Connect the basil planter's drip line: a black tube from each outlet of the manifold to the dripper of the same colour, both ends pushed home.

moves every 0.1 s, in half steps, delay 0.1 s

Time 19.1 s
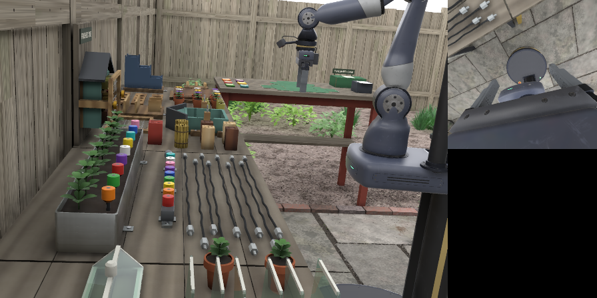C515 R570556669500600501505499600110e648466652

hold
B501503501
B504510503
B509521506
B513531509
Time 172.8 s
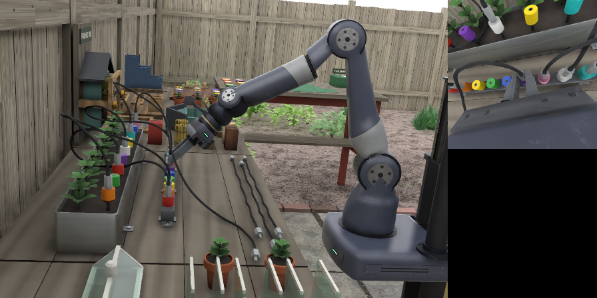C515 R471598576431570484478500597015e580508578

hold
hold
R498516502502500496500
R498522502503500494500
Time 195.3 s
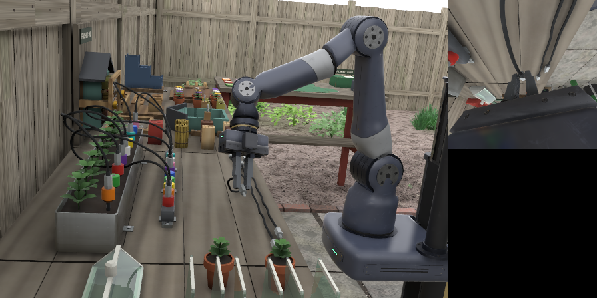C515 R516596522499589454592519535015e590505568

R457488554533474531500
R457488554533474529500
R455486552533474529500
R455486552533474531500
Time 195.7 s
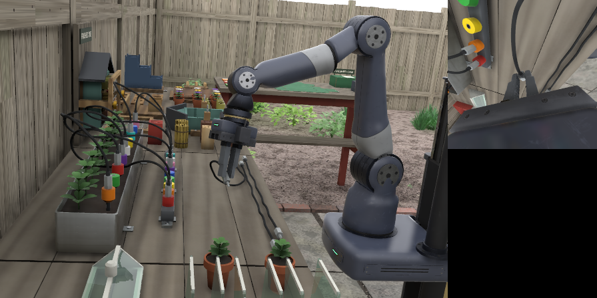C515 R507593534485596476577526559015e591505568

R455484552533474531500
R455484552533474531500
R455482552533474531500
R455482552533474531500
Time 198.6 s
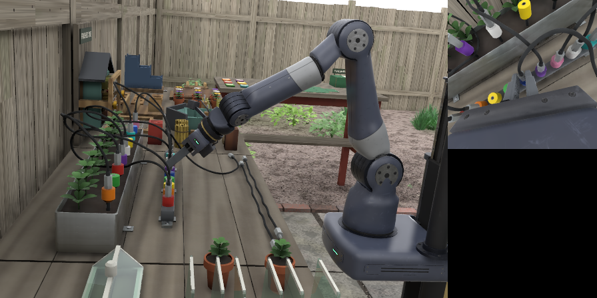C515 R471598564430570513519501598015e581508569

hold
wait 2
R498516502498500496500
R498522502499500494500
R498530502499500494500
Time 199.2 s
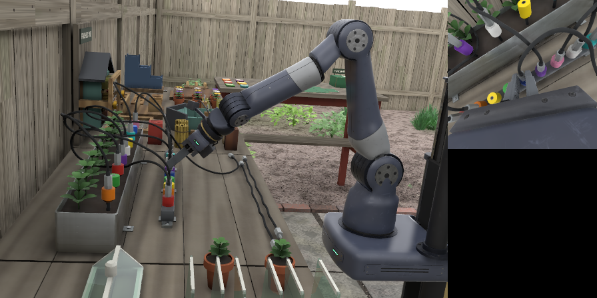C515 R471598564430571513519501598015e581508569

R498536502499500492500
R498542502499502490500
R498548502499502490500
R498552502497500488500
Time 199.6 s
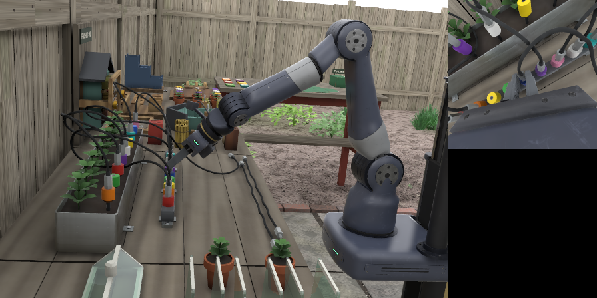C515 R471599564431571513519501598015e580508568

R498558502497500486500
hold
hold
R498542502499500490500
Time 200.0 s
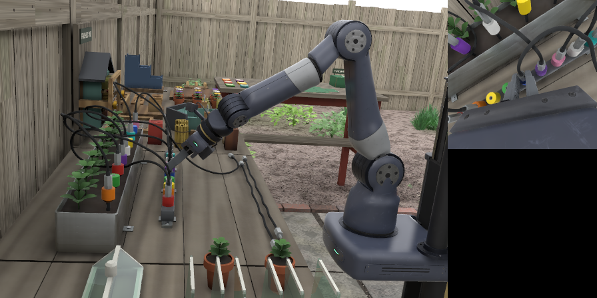C515 R471600564431572512519501598015e579509568

R498530502499500494500
R498520502500500496500
R500510502500500498500
R500504502
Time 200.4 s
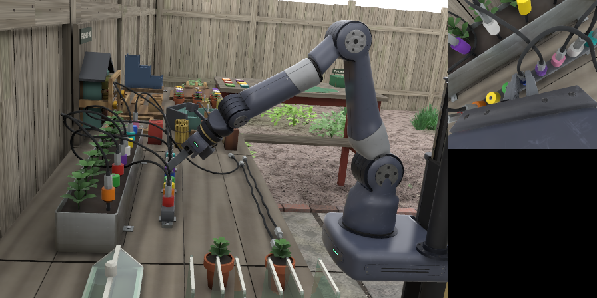C515 R471600564431571513519501598015e580508568

R500500502500500500500
R500498502
hold
hold
R500498502500500500514
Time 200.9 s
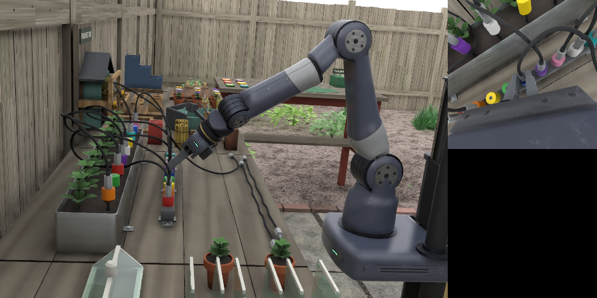C515 R471600564431571512519501598015e580508568

R502498504500500502500
hold
R504500500
R508498499
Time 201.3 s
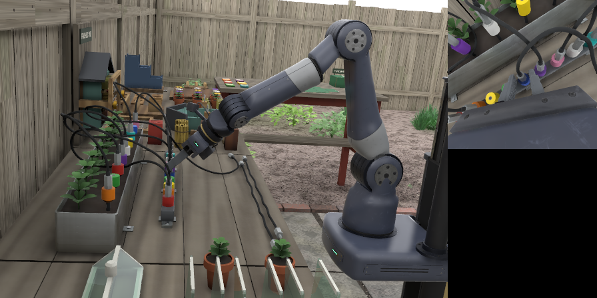C515 R471599564430571512518501598029e581508569

R514494499
R526484497
R541476496502500498500
R558468504505494494500
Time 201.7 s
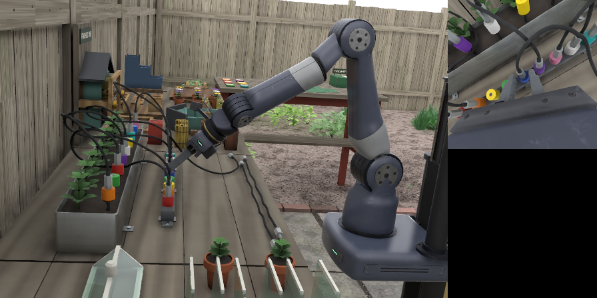C515 R476597564431571513519501598029e586506569

R565466516511486487500
R554470539518478478500
R539478554525470472500
R530482563527466468500
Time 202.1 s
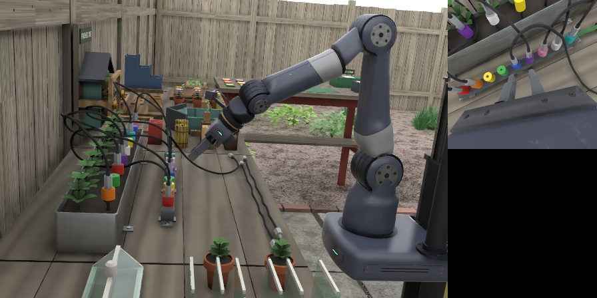C515 R487591568436576513509491599029e597503572

R528484565527466468500
R528484567527466468500
R527486569529464469500
R527488569529464469500
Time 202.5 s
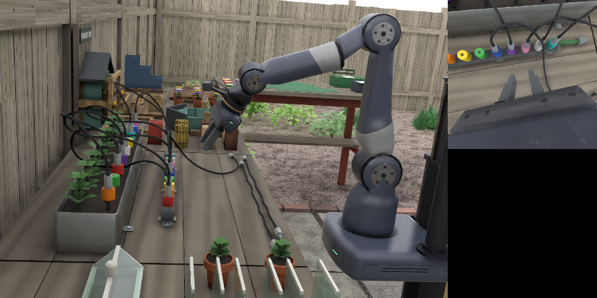C515 R493587582452586515480472594029e600503574

R527492569529466469500
R527496569529466469500
R527498569529466469500
R525502569529468469500
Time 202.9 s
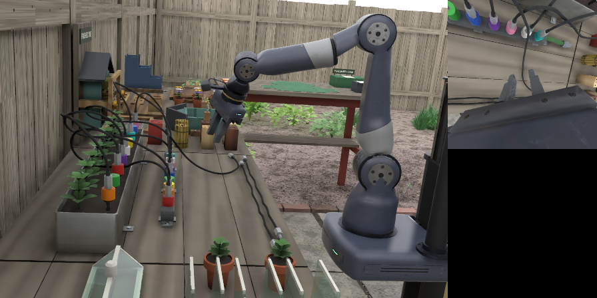C515 R499585597468592524448462577029e598503576

R525506569529468469500
R527512569529466469500
R528514567529466469500
R526518567529466469500
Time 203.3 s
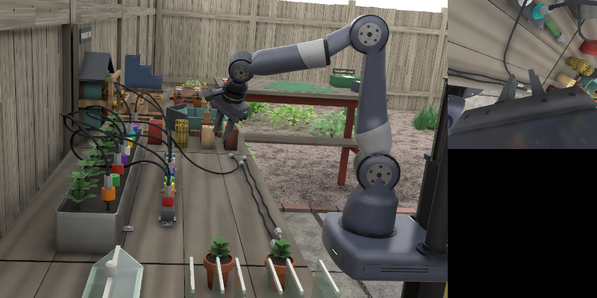C515 R505587612482591538423464552029e594504577

R524520567529466469500
R526522567529466471500
R524524565529468471500
R524524567529468471500
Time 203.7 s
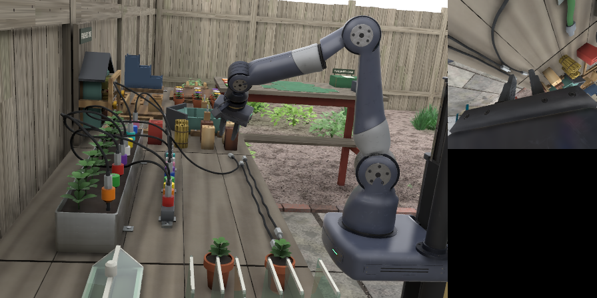C515 R510591627491584553405476522029e590505579

R522526564529468471500
R518536562524474476500
R511544553518482484500
R506540537509490491500
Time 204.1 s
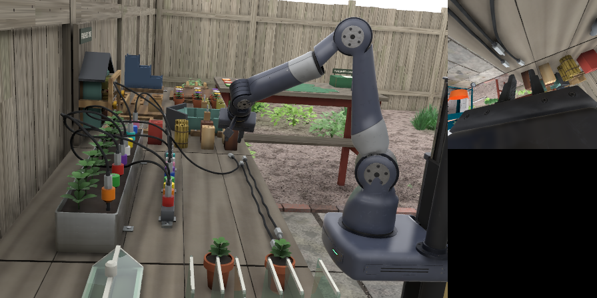C515 R515598641494573568400495496029e586506582

R502528520
R501512508
R500502502500500500500
hold
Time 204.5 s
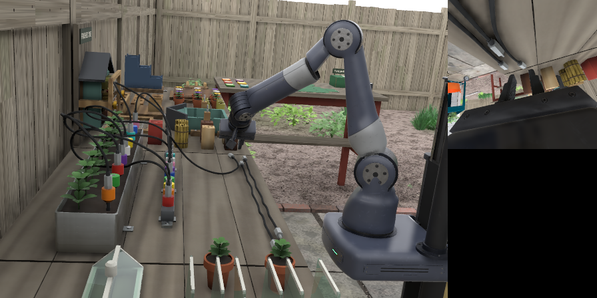C515 R516604646494571570400500492029e581508585

hold
hold
hold
R500500498
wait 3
R501506508502494500500
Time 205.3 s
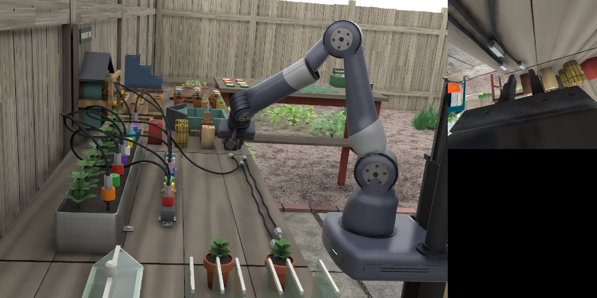C515 R515604646494571570400500492029e581508584

R500514516502488500500
R498518522500484500500
R499520526500482500500
R499522528500480500500
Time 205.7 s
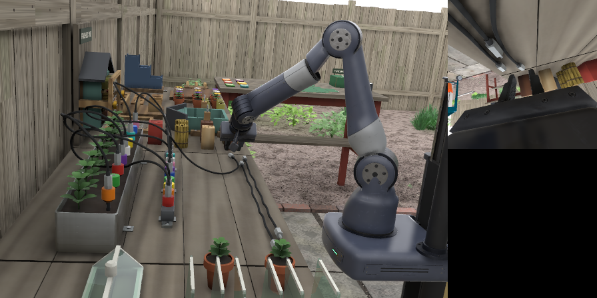C515 R515607649489571570401500484029e581508586

R499522526500482500500
R498524522500484500500
R498524518502488500500
R501522512
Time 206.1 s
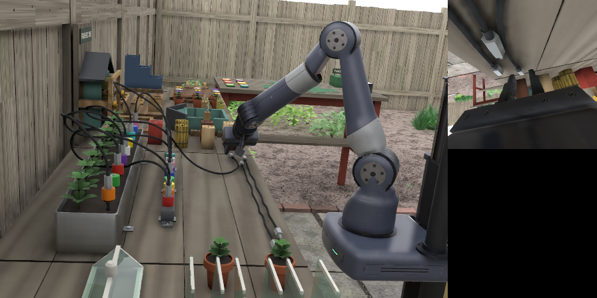C515 R515613655479571568405500470029e579510590

R499516506500498502500
R500508502
R500502500500500500500
hold
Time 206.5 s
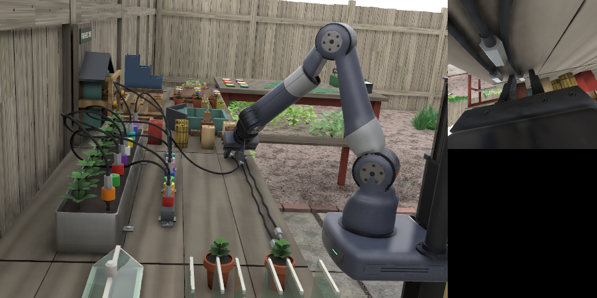C515 R514616656477570567405500468029e578510591

R500502500500500500471
hold
hold
hold
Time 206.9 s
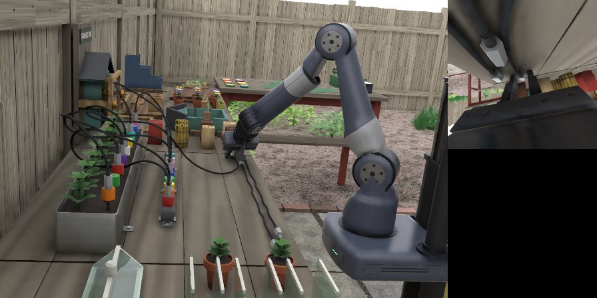C515 R515616656477570568405500468016e578511591

hold
hold
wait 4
R503484490
R508462479498500500500
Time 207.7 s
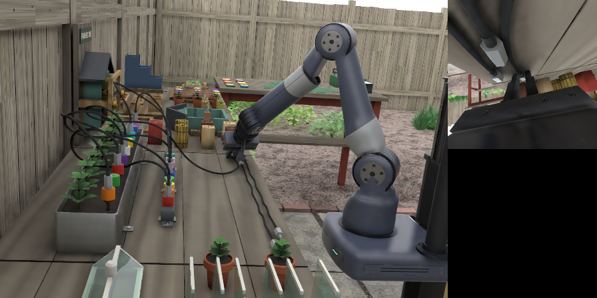C515 R515615655477570568405500468015e579510591

R509438469496502502500
R508424463494506503500
R502414464487514509500
R491408469477520514500
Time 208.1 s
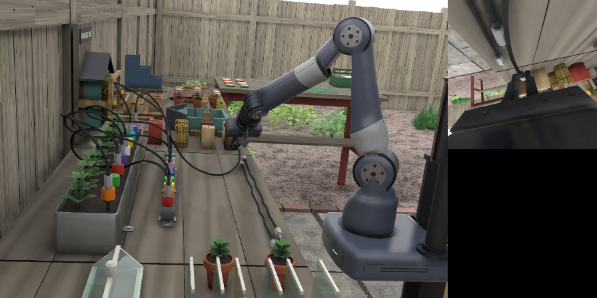C515 R516601649478572566404497471015e588506585

R480410478470526517500
R472416483466530521500
R469422487464532523500
R469420489464532523500
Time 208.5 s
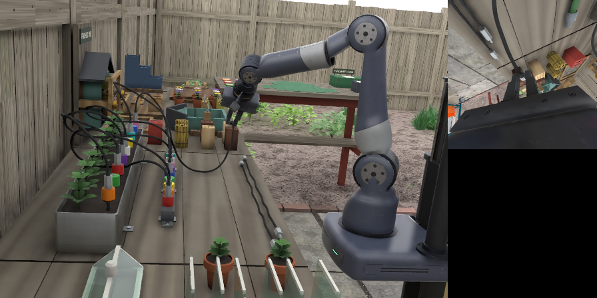C515 R510580644479584551403477498015e596504582

R467418489464532523500
R467422489466532523500
R465422489466532523500
R463424488466532523500
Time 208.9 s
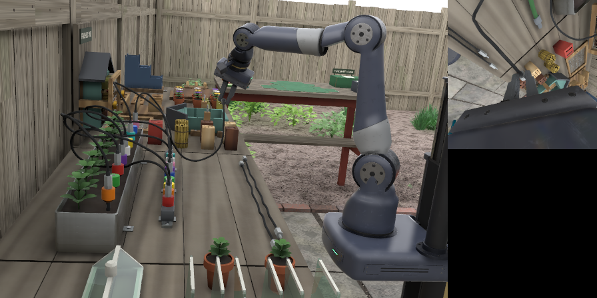C515 R503562642475591533411464530015e594504584

R457430488466532523500
R451438483464534523500
R445448483464534523500
R440456480466532523500
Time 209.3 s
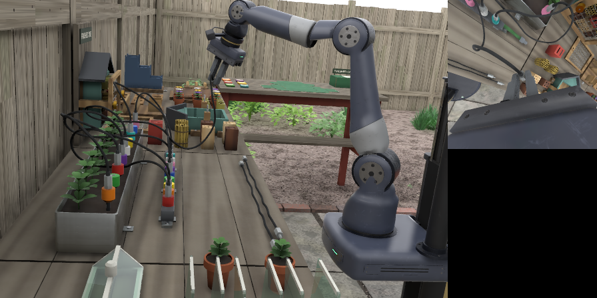C515 R494550639466592518427462557015e589506587

R432466477466532523500
R424476474466532523500
R416488472466532523500
R411498469466532523500
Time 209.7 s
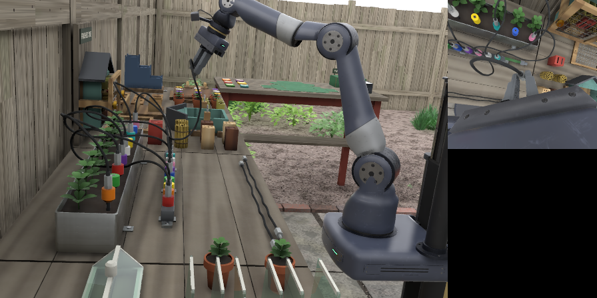C515 R478543634453588504451470582015e579510592

R405504469465532525500
R399510466465532525500
R399518468466532523500
R406526471468530521500
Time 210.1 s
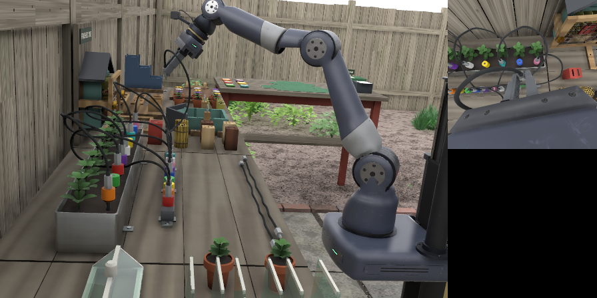C515 R453546626437577494480490597015e566518595

R428544479478522516500
R449562487489512509500
R466572495495506506500
R480572498
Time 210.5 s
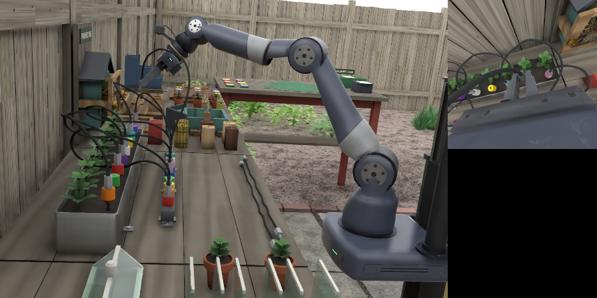C515 R440559623430571494491501600015e560522595

R484570498
R484566498500500500500
R488556499
R494540499
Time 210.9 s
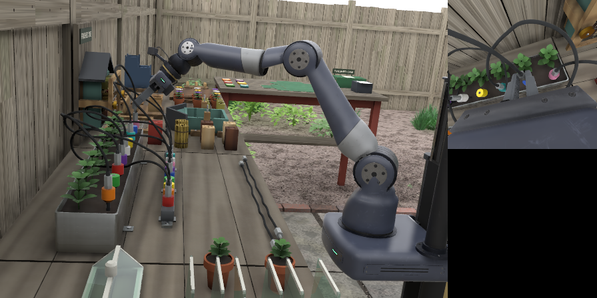C515 R437573623430571494491501600015e557524596

R498520500
R500506500
R500498500
hold
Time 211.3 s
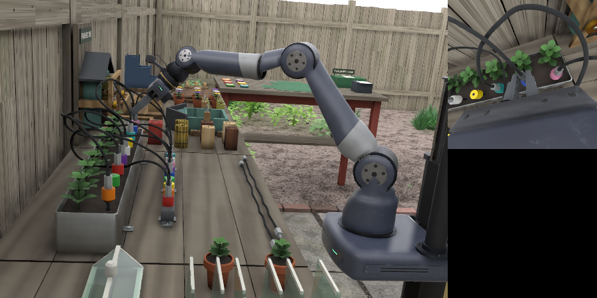C515 R436576622430571494491501600015e556525596

hold
hold
hold
hold
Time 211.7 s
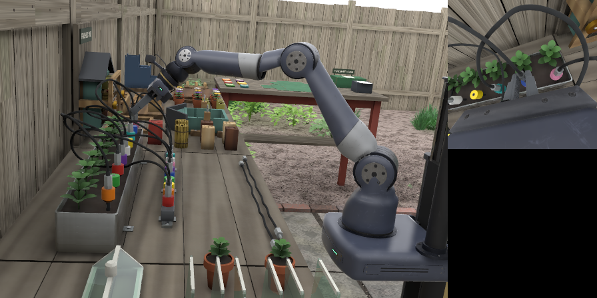C515 R436576622430571494491501600015e556525596

R504498500
hold
hold
hold
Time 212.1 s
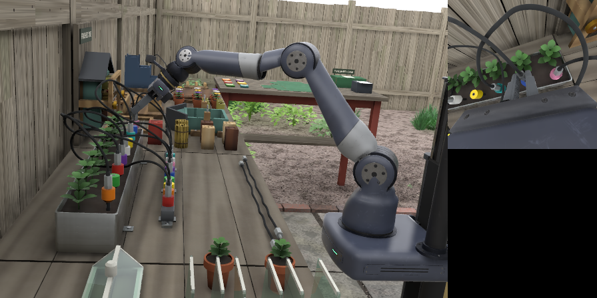C515 R436576623430571494491501600015e556525596

R504504500
R506512501
R504514500500498500500
R504514498
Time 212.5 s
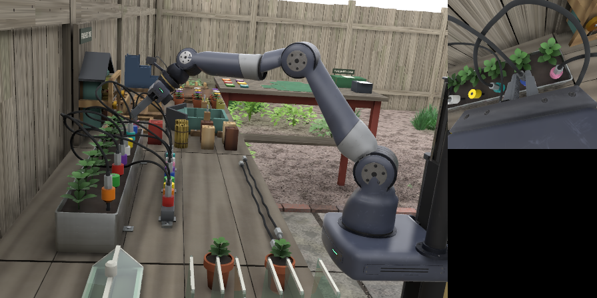C515 R437578623430571494491500600015e556525596

R502512500
R502508500
R502510500
R502510498
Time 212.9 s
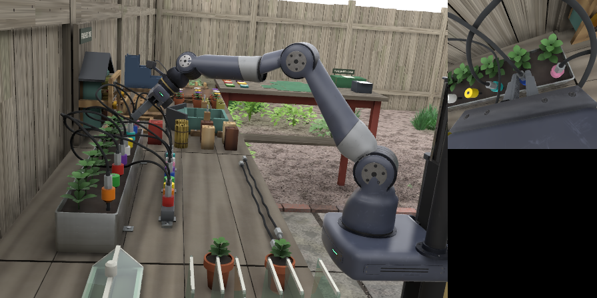C515 R437581623430571493491501600015e556525596

R502512500500500498500
R502514502
hold
hold
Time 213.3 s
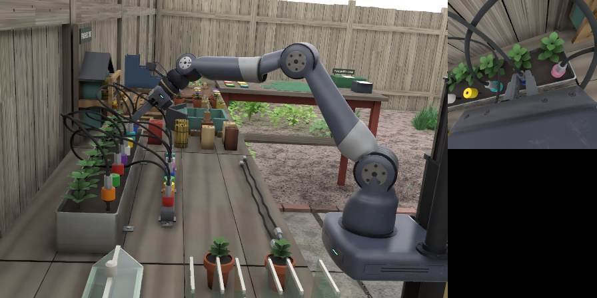C515 R437582622430571493490501600015e556525596

hold
R502520502501500494500
R502526502501500492500
R500530502501502492500
R500538502503502490500
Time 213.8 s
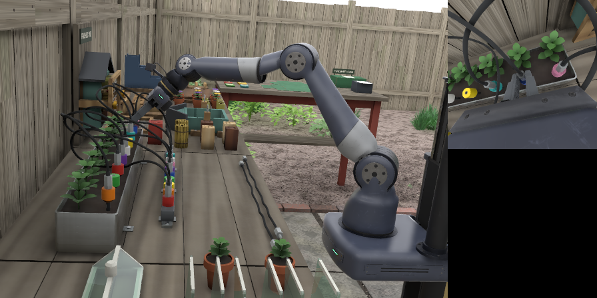C515 R437583622431572493491501600015e555526596

R500546502501500490500
R500552502501500488500
R500560502501500486500
R500564502502500484500
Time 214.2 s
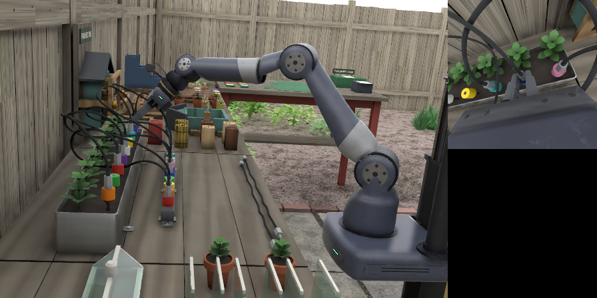C515 R437583622431572494491500600015e555526596

R500560502
R500556502499500486500
R500546502499500490500
R500532502499500492500
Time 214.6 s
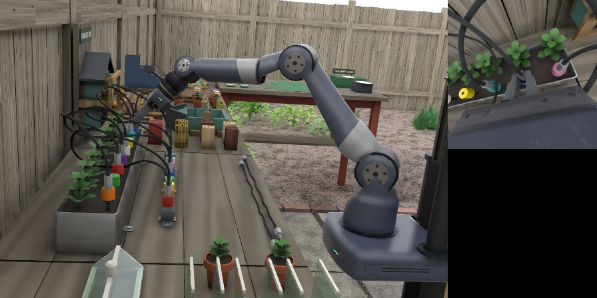C515 R437584622432573494491500600015e554527596

R502518502498500496500
R502506502498500498500
R502500502498500500500
R502494502
